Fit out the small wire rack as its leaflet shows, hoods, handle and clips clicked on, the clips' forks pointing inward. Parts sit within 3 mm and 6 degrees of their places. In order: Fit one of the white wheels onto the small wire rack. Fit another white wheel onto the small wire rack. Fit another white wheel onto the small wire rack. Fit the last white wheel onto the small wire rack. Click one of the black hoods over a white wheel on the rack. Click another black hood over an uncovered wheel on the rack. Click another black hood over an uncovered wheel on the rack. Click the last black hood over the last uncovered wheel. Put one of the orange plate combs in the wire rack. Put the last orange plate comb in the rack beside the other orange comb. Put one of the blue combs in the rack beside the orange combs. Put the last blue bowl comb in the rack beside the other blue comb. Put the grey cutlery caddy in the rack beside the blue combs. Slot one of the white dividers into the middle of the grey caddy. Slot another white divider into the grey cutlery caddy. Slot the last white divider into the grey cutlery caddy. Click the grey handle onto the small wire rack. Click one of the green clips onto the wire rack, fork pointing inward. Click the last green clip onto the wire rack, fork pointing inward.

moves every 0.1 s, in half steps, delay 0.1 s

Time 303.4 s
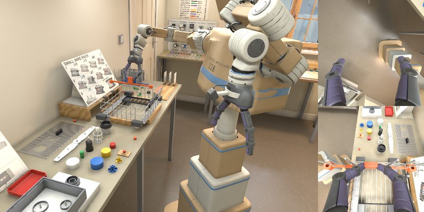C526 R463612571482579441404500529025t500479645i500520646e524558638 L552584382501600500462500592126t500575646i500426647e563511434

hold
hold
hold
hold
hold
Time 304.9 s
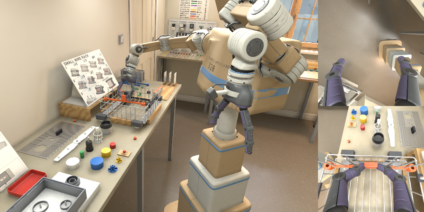C526 R452644573483579441404502529025t500479645i500520646e516572629 L552584382501600500462500592126t500575646i500426647e563511434

R504560501
R504532498
R504514498
hold
R504498498
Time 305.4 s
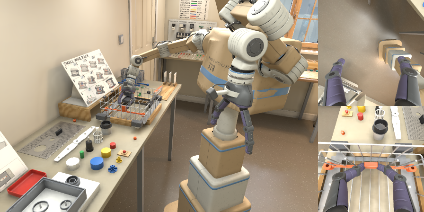C526 R452659573483579441405501530025t500479645i500520646e515579625 L552584382501600500462500592126t500575646i500426647e563511434

hold
hold
R503496500
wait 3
R504496498500500503500
R504496498499502504500
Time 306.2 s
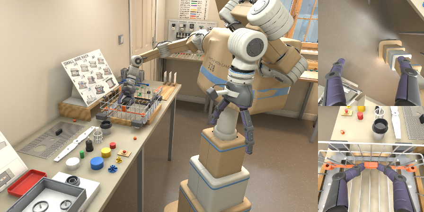C526 R452660573482579441405501530025t500479645i500520646e515580625 L552584382501600500462500592126t500575646i500426647e563511434

R506498500
R504500501
R503504500
R504506498
R504506498
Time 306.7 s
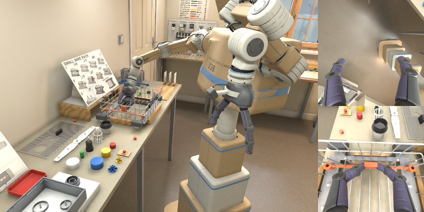C526 R453661573481578441405499531025t500479645i500520646e516580626 L552584382501600500462500592126t500575646i500426647e563511434

R503506500
R503504500
R504504498
R504506498
R501506499
